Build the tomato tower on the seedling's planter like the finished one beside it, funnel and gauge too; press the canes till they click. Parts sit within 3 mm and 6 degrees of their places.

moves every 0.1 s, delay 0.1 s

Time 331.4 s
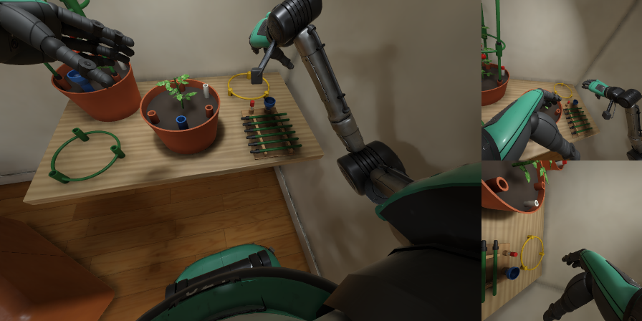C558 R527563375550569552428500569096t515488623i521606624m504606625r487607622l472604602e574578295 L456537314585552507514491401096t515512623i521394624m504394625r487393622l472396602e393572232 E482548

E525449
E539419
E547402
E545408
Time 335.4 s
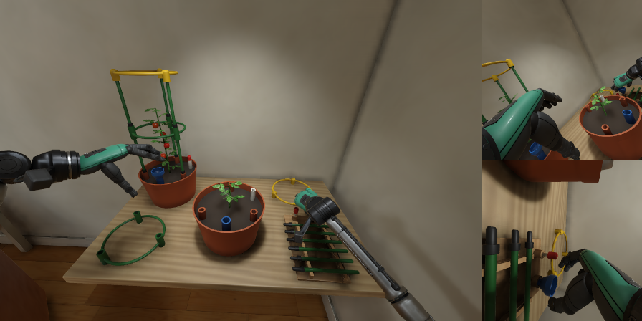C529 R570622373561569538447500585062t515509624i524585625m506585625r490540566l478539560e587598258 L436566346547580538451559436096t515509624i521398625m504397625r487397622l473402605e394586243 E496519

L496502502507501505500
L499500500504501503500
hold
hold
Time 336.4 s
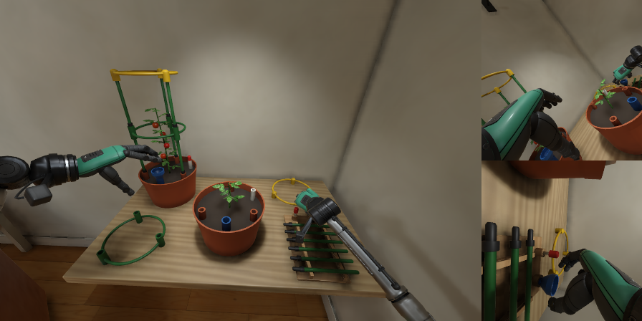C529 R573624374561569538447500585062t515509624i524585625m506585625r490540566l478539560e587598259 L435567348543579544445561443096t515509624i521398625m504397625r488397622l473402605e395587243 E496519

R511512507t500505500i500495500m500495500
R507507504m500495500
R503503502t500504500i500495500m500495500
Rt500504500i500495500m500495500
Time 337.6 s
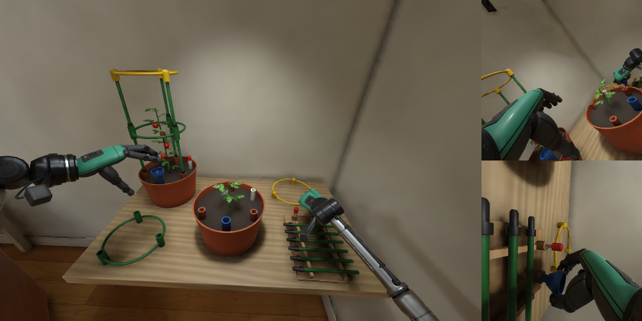C529 R577624377562569538448500585042t515516625i524574625m506574625r490540566l479539560e588596260 L435567348543579544445561443096t515509624i521398625m504397625r487397622l473402605e395587243 E496519

R483466492500496500500t501513498r500500497
R471467486500493500500t501513498i499493499m500493499r500500497l501500497
R463470480500490500500r500500497
R459473476499488500500r500500497
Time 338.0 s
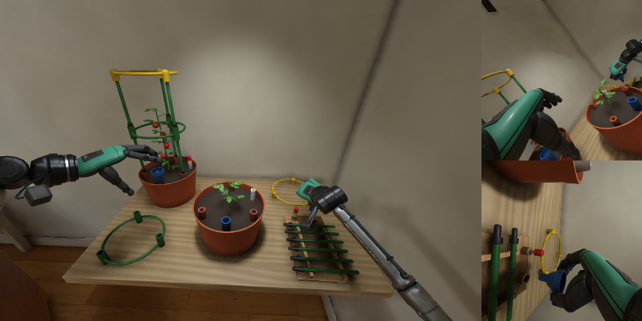C529 R568610373558569543441500581040t515518624i524573625m506574625r490540562l479539556e590595260 L435567348543579544445561443096t515509624i521398625m504397625r487397622l473402605e395587243 E496519

R457476472499487500500m500493498r500500497l500500498
R458478470500486500500
R459479469500484500500t500513498r500501497l500500498
R459480468499483500500
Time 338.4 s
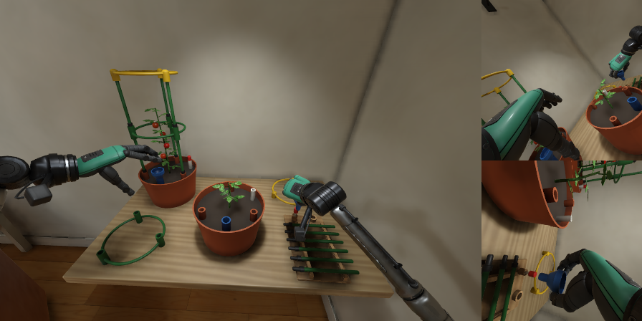C529 R549599361549569554426500567040t515518624i523573625m506573625r490540559l479539554e592595258 L435567348543579544445561443096t515509624i521398625m504397625r488397622l473402605e395587243 E496519

R459480468499483500500
R458480469500483500500r499501499l500501499
R456481470500482500500
R455482473499482501500
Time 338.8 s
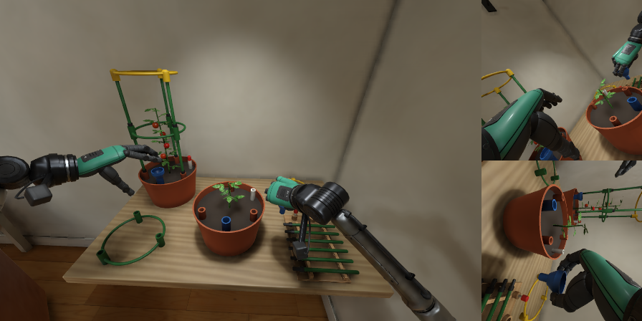C529 R530590348534569564411501546040t515518624i523573625m506573625r490541557l479540552e591595259 L435567348543579544445561443096t515509624i521398625m504397625r487397622l473402605e395587243 E496519

R452483478499483501500i500494499r500501499l500501499
R450485484499485500500
R448489491500487500500
R448494496500488500500r500502499l500501500
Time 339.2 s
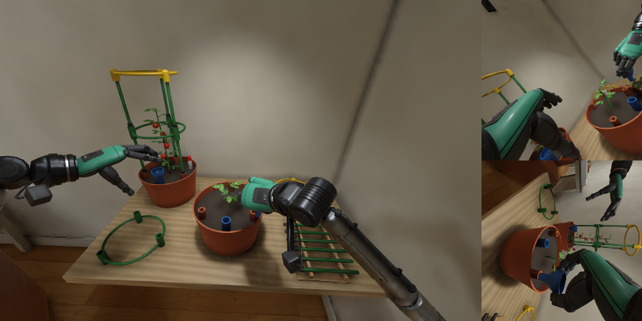C529 R509584339518569570403501523040t515518624i524573625m506573625r490542556l478541551e582594268 L435567348543579544445561443096t515509624i521398625m504397625r488397622l473402605e395587243 E496519

R456500500500491501500
R468505502500495501500
R483509502
R494509501
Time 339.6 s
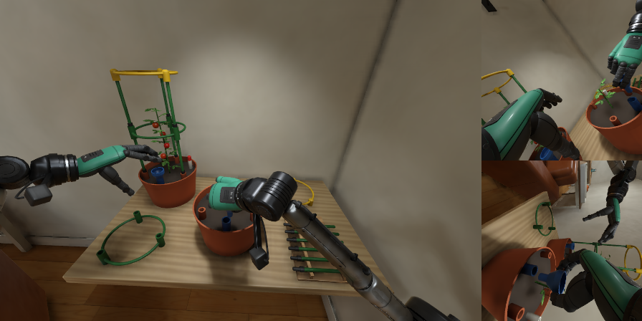C529 R491585340510569571401501513040t515518624i524573625m506573625r490543556l478542551e573594272 L435567348543579544445561443096t515509624i521398625m504397625r488397622l473402605e395587243 E496519

R499507500500499501500
hold
hold
hold
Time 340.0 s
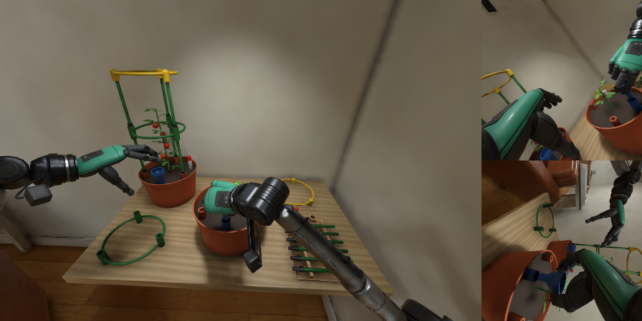C529 R491587340509569572401500512040t515518624i524573625m506573625r490543556l478542551e574595271 L435567348543579544445561443096t515509624i521398625m504397625r488397622l473402605e395587243 E496519

hold
R501505501499500499500
R500511503499500498500
R500514503
R500514501
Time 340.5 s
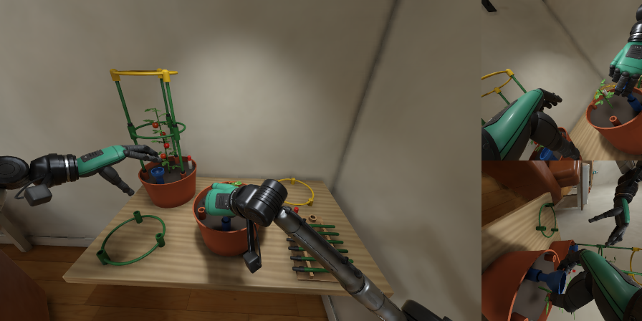C529 R491591341510570571401502512040t515518624i524573625m506573625r490543556l478542551e574595271 L435567348543579544445561443096t515509624i521398625m504397625r488397622l473402605e395587243 E496519

R500509499
R500502499
hold
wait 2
R500504500t500507499i499497499m500497499
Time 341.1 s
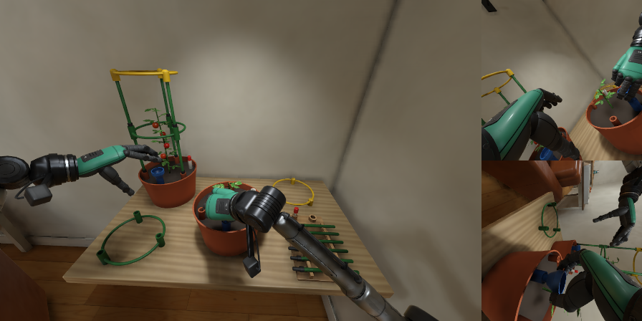C529 R491593341510570571401502512040t515518624i524573625m506573625r490543556l478542551e574596269 L435567348543579544445561443096t515509624i521398625m504397625r488397622l473402605e395587243 E496519

R500508500t501500500i500499500m500499500
R500507500t500499500i500501500m500501500
R500502499t500499500i500502500m500502500
R499495494t500498500i500503500m500503500
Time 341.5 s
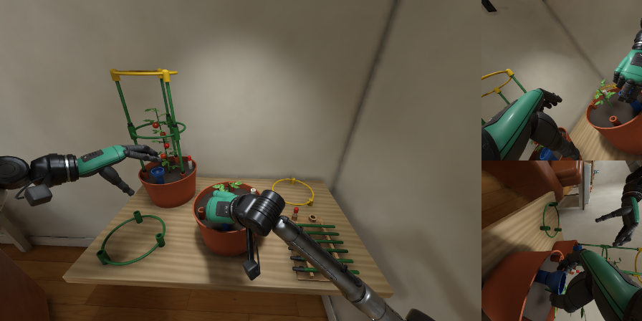C529 R491596341510570571401502512044t516516624i524574625m506575626r490543556l478542551e575596268 L435567348543579544445561443096t515509624i521398625m504397625r487397622l473402605e395587243 E496519

R499489488t500498500i500503500m500503500
R499483483499501501500t500492500i500509500m500509500r500498504l501498502
R502479481498502502500t499504500i500497500m500496500r500497510l501497509
R509480485497506505500t499506500
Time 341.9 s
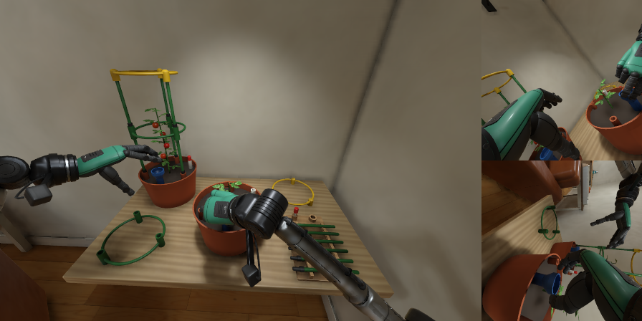C529 R490590335510571570401501513054t515512625i524580625m506580626r490542558l478541552e574596269 L435567348543579544445561443096t515509624i521398625m504397625r488397622l473402605e395587243 E496519

R516484492495509508500t500510500i500495500m500494500
R523490500493511511500i499495500m500495500r500500502e505507489
R528495505493512512500t500505500i500496500r500500501e507508486
R531500509493513512500t500502500i500498500l500500499
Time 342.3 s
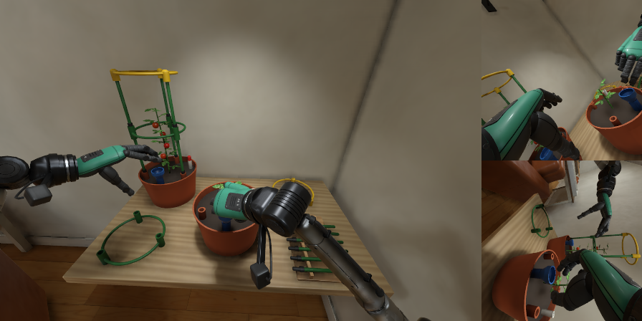C529 R500585333509578562405488529036t515521625i524572625m506572626r490540566l479539560e577599264 L435567348543579544445561443096t515509624i521398625m504397625r488397622l473402605e395587243 E496519

R533504513492513513500t500508498i500496499m500495498r500500498l500501498
R534509516492513513500t500501500i500499500m500499500r499500500l501500500
R535512518493513512500r500500501l501500501
R537515520493513512500m500502501r500500501
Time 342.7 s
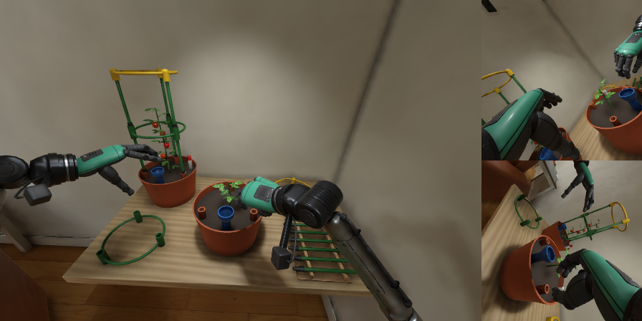C529 R514588339503586551416475548030t515524624i524570625m506569625r490540566l479539559e582601257 L435567347543579544445561443096t515509624i521398625m504397625r487397622l473402605e395587243 E496519

R539517522493512512500
R540520524493512512500
R540522525493513512500e501505488
R539524526493513512500
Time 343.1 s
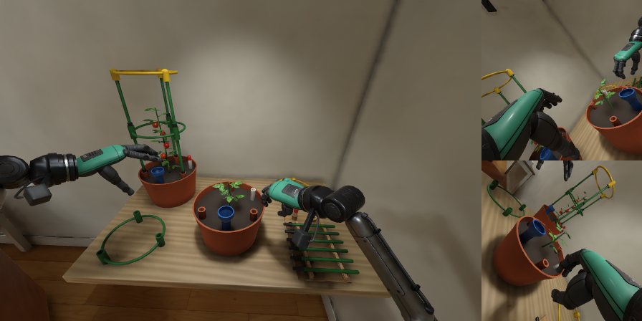C529 R529596347496591542430467564032t515523625i524570625m506570626r490540566l479539560e585602252 L435567348543579544445561443096t515509624i521398625m504397625r487397622l473402605e395587243 E496519

R539525527493513512500
R538524527493513512500
R536524526493513512500
R533522524493513512500
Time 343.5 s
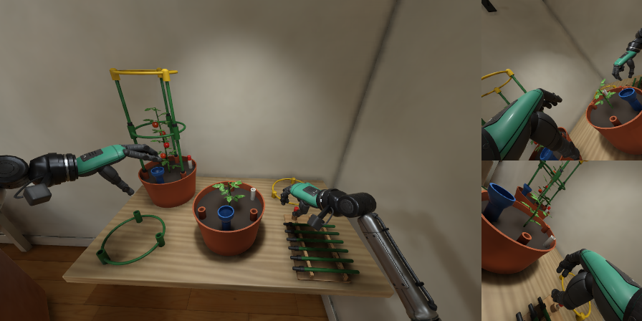C529 R548608360485593533454464581032t515523625i524570625m506570626r490540566l479539560e584603250 L435567347543579544445561443096t515509624i521398625m504397625r488397622l473402605e395587243 E496519

R530520523493513512500
R525516520493512512500 L500500500
R521513517493512512500
R517510515493513512500
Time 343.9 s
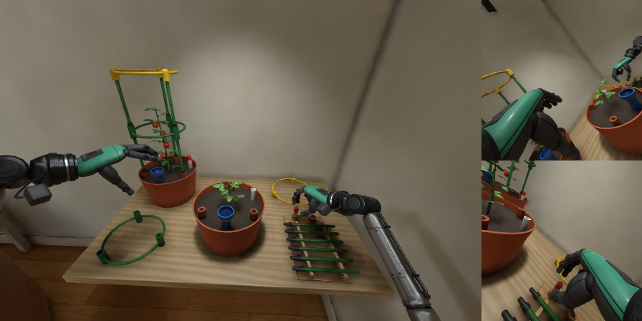C529 R558616369472592526476467591032t515523625i524570625m506570626r490540566l479539560e582603254 L435567347543579544445561443096t515509624i521398625m504397625r488397622l473402605e395587243 E496519

R515508512493513512500
R511505509493513512500
R509503507493513512500
R507503506493513512500
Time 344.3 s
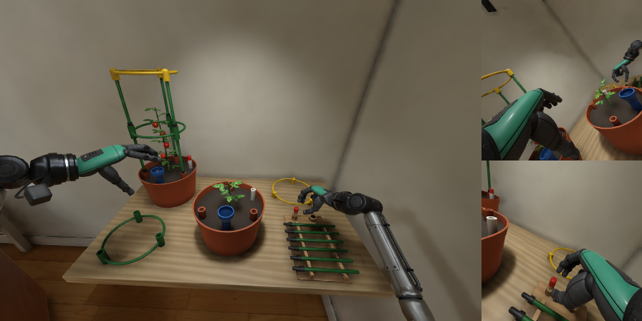C529 R563618373460589523500475597032t515523625i524570625m506570626r490540566l479539560e579602257 L435567348543579544445561443096t515509624i521398625m504397625r488397622l473402605e395587243 E496519

R505503505492513512500
R504503504492513512500
R504503503493513512500
R504504502493512512500
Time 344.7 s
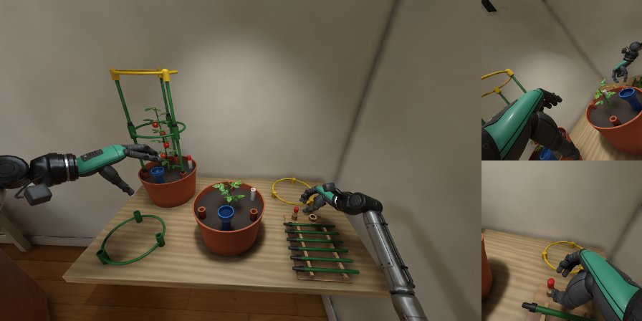C529 R565620375448582522523489597032t515523625i524570625m506570626r490540566l479539560e575603259 L435567348543579544445561443096t515509624i521398625m504397625r488397622l473402605e395587243 E496519

R504504502494511511500
R502504502496508508500
R501503501497505505500
hold
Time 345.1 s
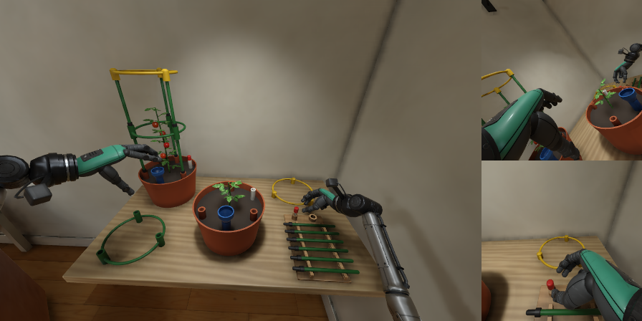C529 R566621376440577523535499594032t515523625i524570625m506570626r490540566l479539560e573603260 L435567348543579544445561443096t515509624i521398625m504397625r488397622l473402605e395587243 E496519

R500500500
hold
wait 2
R497503501
R493508503
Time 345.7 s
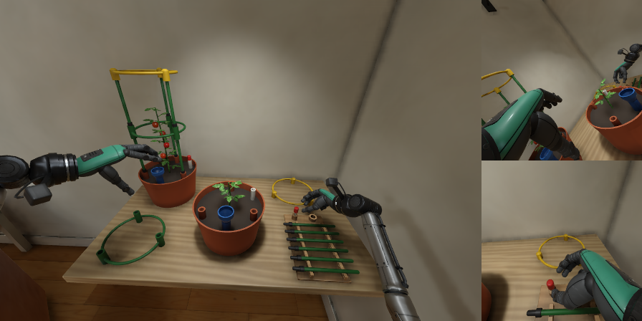C529 R565622376440577523536500593032t515523625i524570625m506570626r490540566l479539560e572603260 L435567348543579544445561443096t515509624i521398625m504397625r487397622l473402605e395587243 E496519

R489513504
R488516505500501499500t500504500i500497500m500497500
R490513504t500506500i500495500m500494500
R493508502t500506500i500495500
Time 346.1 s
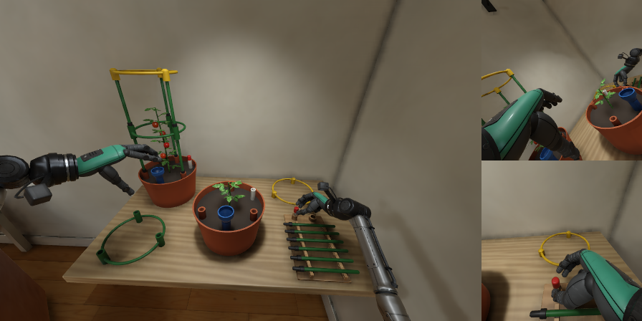C529 R561628378441577523536500593027t515526625i524568625m506568626r490540566l479539560e569603260 L435567347543579544445561443096t515509624i521398625m504397625r488397622l473402605e395587243 E496519

R497503501t500505500i500495500m500494500
Rt500505500i500495500m500494500
Rt500504500i500495500m500494500
Rt500505500i500495500m500494500
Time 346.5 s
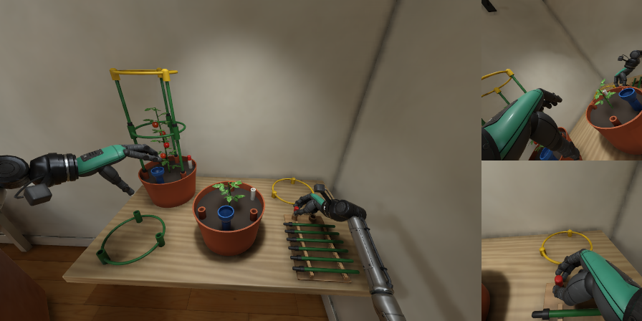C529 R560629378441577523536500593015t515532625i524562625m506561626r490540566l479539560e569603261 L435567348543579544445561443096t515509624i521398625m504397625r487397622l473402605e395587243 E496519

R500499500t500500499i500495500m500499500
R500493500t500500499m500500499
R500485500t500507498i499498499m500496498l500500499
R500474499t501513497i499498498m500494497r500500497l500500498
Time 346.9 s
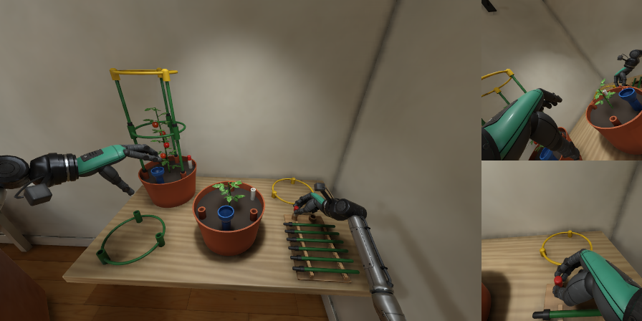C529 R560626378441577524536500593014t515530624i524559626m506560626r490540566l479539560e569603261 L435567347543579544445561443096t515509624i521398625m504397625r488397622l473402605e395587243 E496519

R499467499500499500500t501510498i499499499m500495499l501500497
R492463499500498500500t501510498i499497499m500495498r500500497
R482463499500496500500i499496499r500500497l501500497
R472463499500492499500i499495499r500500497
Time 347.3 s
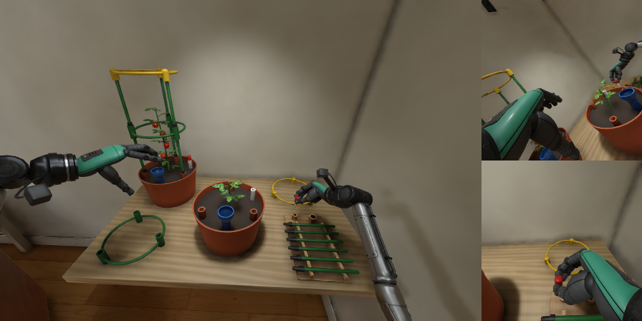C529 R556611378440577522534499594012t515533625i524560625m507559626r490540563l479539557e569601264 L435567348543579544445561443096t515509624i521398625m504397625r487397622l473402605e395587243 E496519

R465464498499489499500t501510497m499494497r500500497l500500498
R461466499500487499500t501512496i499494498m499493497r500500497l500500498e498487517
R459468499500487499500t501513496l500500498e505484518
R458470499500488499500r500501497l500501498e502484518
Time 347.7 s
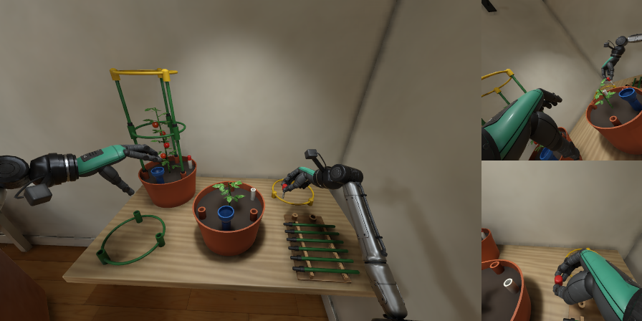C529 R542598377439578512519499598011t515533625i523560625m506559625r490540560l479539554e568598269 L435567348543579544445561443096t515509624i521398625m504397625r487397622l473402605e395587243 E496519

R457472498500490499500l500501498e494485518
R457474498500491499500e496485517
R458477498500493499500e495486515
R467486498500496500500r499501499l500501499e492491511
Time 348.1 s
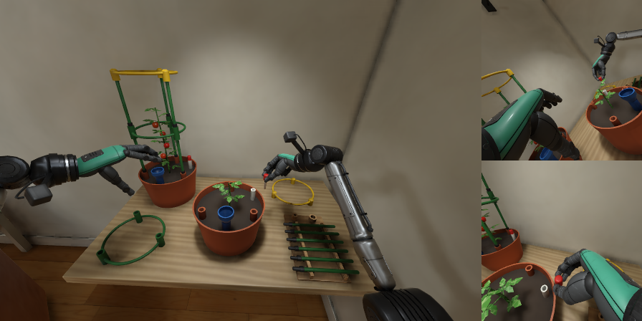C529 R521585376440580503503499600011t515533625i523560625m506559625r490541557l479540552e567589278 L435567348543579544445561443096t515509624i521398625m504397625r488397622l473402605e395587243 E496519

R477494499500497501500e496494506
R488502499e503497502
R497506500t500512496r500502499l500501499e506500499
R500506499500500500500e504501498
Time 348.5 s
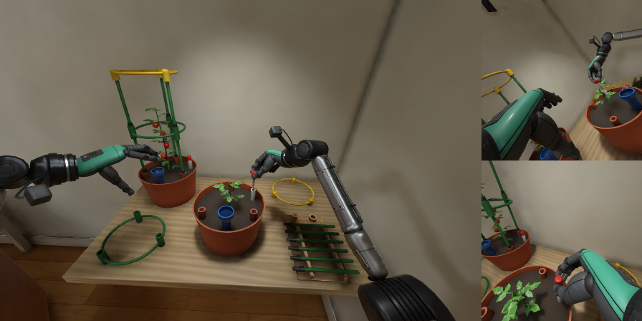C529 R514585376439579501500499600011t515533625i523560625m506559625r490542556l478541551e567588279 L435567348543579544445561443096t515509624i521398625m504397625r487397622l473402605e395587243 E496519

hold
hold
hold
hold
R500501500502500500500
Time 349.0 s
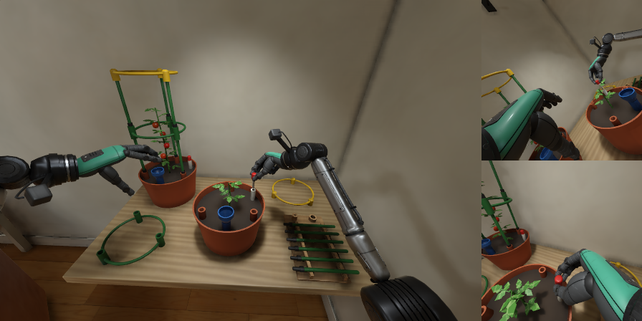C529 R514586376439579501501499600011t515533624i523559625m506559625r490543556l478542550e568588279 L435567348543579544445561443096t515509624i521398625m504397625r488397622l473402605e395587243 E496519

R500503500503500499500
R500506499503500499500
R500508499503500499500
R500508500
